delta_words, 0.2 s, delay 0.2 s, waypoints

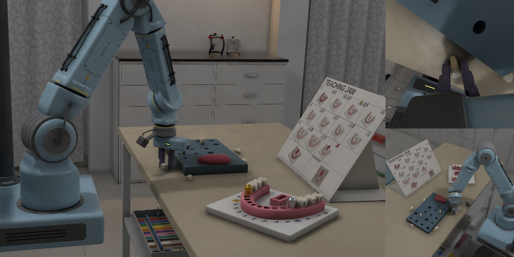R -70 478 1576, 0 100 1, 89 0 -45, 18. Base. Camera 494, 1 23 97, 100 -3 0

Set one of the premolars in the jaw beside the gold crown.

R up 10 near 3 ccw 16 close 8 B500499500
